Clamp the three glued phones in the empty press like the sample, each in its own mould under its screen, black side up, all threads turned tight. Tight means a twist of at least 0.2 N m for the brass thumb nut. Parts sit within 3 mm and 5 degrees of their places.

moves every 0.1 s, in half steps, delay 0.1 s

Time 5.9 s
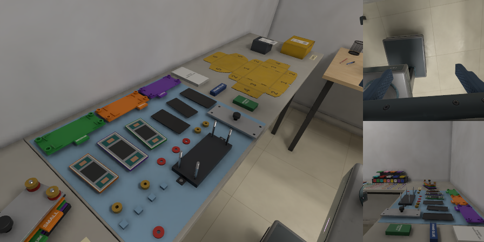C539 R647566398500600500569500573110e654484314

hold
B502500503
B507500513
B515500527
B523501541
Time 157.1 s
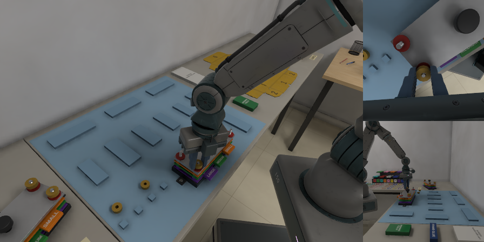C539 R520615346500600500598500522023e574492320

R501500502500626500500
R501500502500628500500
R501500502500628500500
R501500502500626500500e486520444
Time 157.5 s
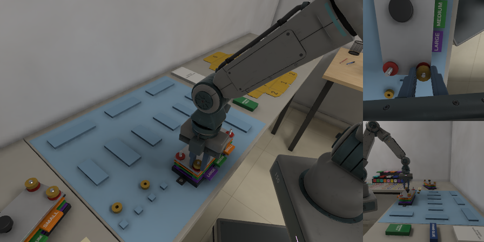C539 R520615346500600500578500437023e573494313

R500500500500626500500
R500500500500628500500
R500500500502620499500
R500500500502576499500
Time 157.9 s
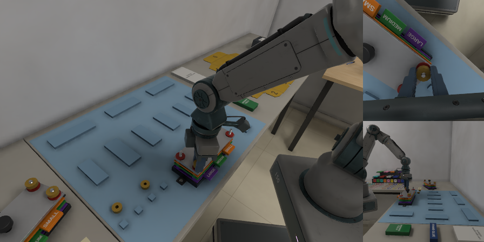C539 R520615346500600499499499400023e570499301

R500500503500530500500
hold
hold
R501500502500450500511
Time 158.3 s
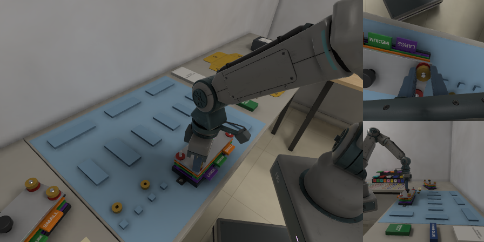C539 R520615346500600499466499406023e568502297

R501500502500400500500
R500500500500374500500
R500498500500372500500
R500498500500372500500
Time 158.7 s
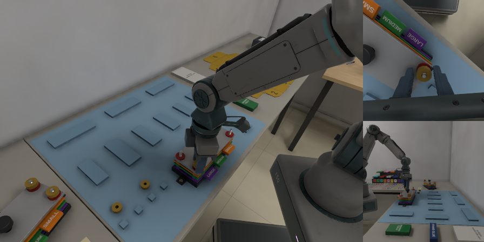C539 R520615346500600500531500405034e571496307

R500500500500374500500
R500500500500374500500
R500500500500374500500
R500498500500374500500
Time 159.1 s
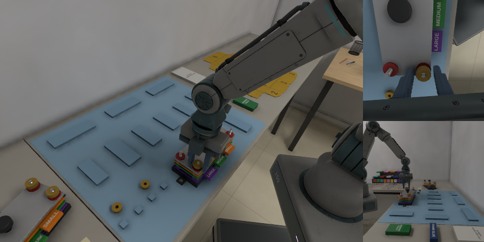C539 R520615346500600500589500455034e573494315

R500500500500372500500
R500500500500372500500
R500500500500374500500
R500500500500374500500
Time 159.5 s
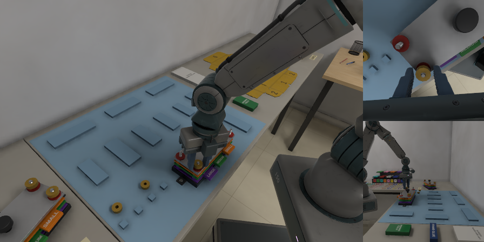C539 R520615346500600500591500542034e575492323

R500500500500374500500e503498519
R500500500500374500500
R500500500500372500500
R500500500502372499500
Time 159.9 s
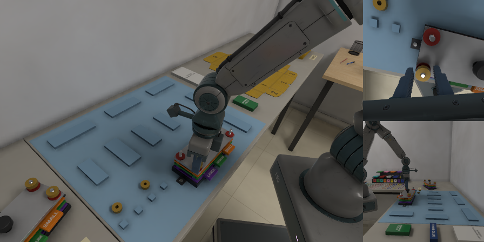C539 R520615346499600500513500599034e576491329

R500500500502374499500
R499498498500374500500
R500498500500374500500
R500500500500372500500
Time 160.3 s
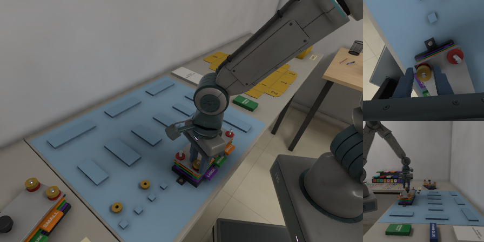C539 R520615346500600500439500580034e577491332

R500502500500372500500
R500500500500374500500
R501500502500374500500
R500500500500372500500
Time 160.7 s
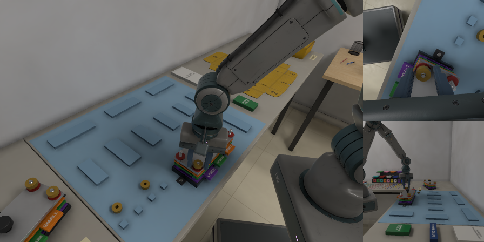C539 R520615346500600500400500502034e577490336

R500500500500372500500e500500513
R500500500500374500500
R502500499500382500500
R500500500500422500500
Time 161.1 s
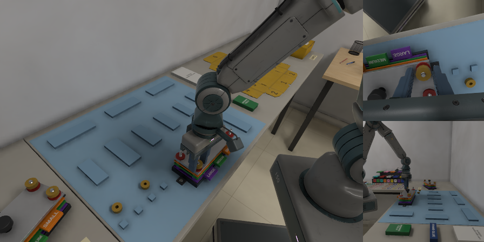C539 R520615346500600500445500417034e578490340

hold
hold
hold
R500500500500506500479
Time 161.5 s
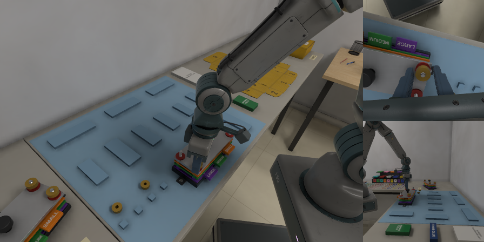C539 R520615346500600500466500406034e578490341

R500500500500518500500
R500500500500558500500
R500500500500600500500
R500500500500622500500
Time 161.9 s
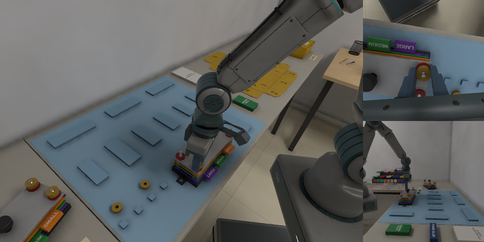C539 R520615346500600500450500413024e578490340

R500500500500628500500
R500500500500628500500
R500500500500628500500
R500500500500626500500
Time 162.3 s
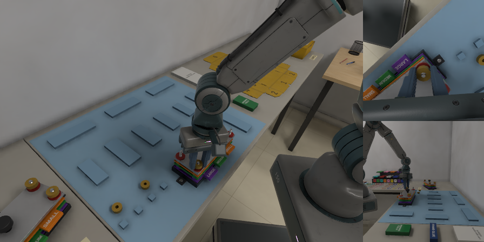C539 R520615346500600500400500494023e577490336

R500500500500628500500
R500500500500628500500
R500500500500628500500e496502474
R500500500500626500500
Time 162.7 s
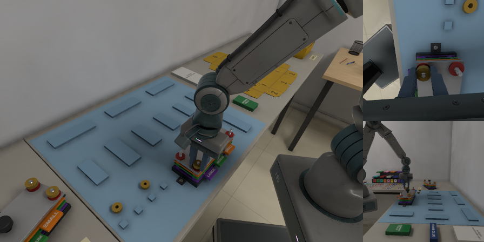C539 R520615346500600500434500575023e576491332

R500500500500626500500
R500500500500626500500
R501500502500628500500
R501500502500628500500
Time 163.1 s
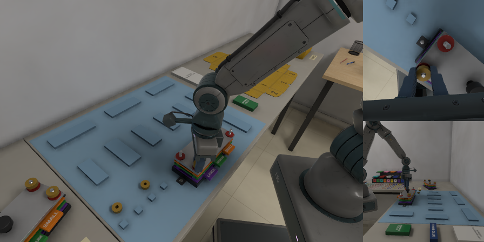C539 R520615346500600500505500600023e576491328

R501500502500628500500
R501500502500626500500
R500500500500626500500e494506466
R500500500500626500500
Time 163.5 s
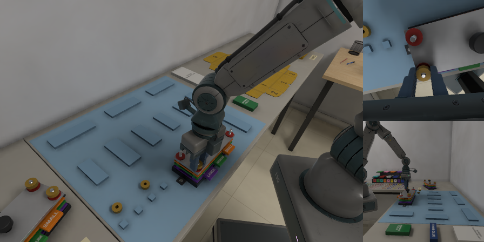C539 R520615346500600500587500548023e575492322

R500500500500628500500
R500500500500628500500
R501500502500628500500
R501500502500626500500
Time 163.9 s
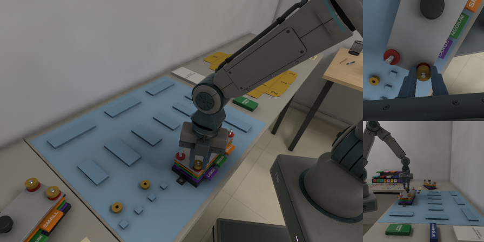C539 R520615346500600500596500472023e573493316

R501500502500626500500
R500500500500626500500e485524442
R500500500500628500500
R500500500502628499500
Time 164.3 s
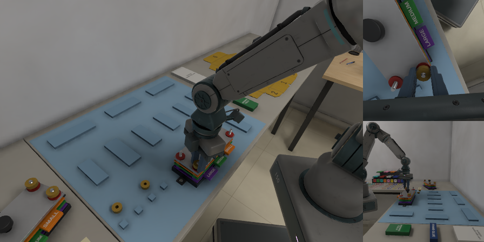C539 R520615346500600499538500408023e571497307

R500500500502618499500
R498500501500576500500
R500500503500530500500
hold
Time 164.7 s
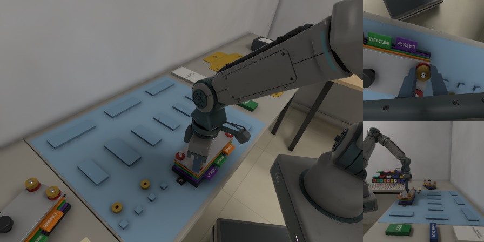C539 R520615346500600499461499408023e568503296

hold
R501500502500450500511
R500500500500400500500
R500500500500374500500
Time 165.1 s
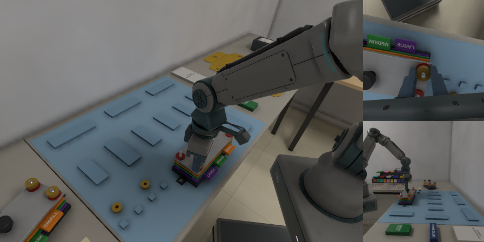C539 R520615346500600499481499402034e569500300

R500500500500372500500
R500500500500372500500
R501500502500372500500
R500498500500374500500
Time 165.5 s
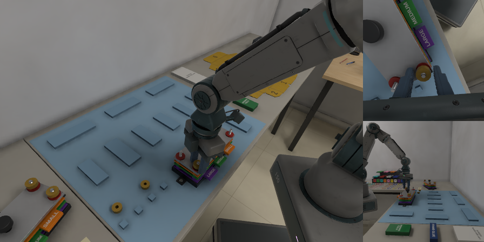C539 R520615346500600500565500424034e572495312

R500498500500374500500
R500500500500374500500
R500500500500372500500
R500500500500374500500
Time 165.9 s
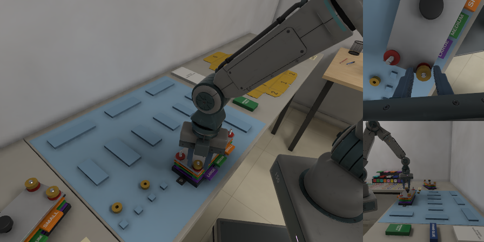C539 R520615346500600500600500493034e574493319

R498500501500374500500
R500500500500374500500
R500500500500372500500
R500500500500372500500e503498519
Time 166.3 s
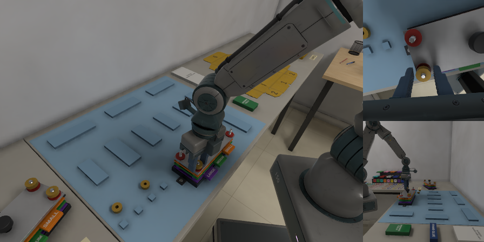C539 R520615346500600500568500573034e575491325

R500500500500374500500
R499500498500374500500
R500500500500374500500
R500500500500372500500
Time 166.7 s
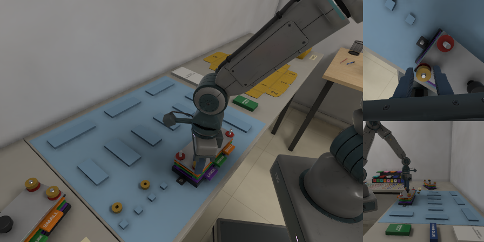C539 R520615346500600500474500597034e576491331

R500500500500372500500
R500498500500374500500
R500500500500374500500
R500500500500374500500
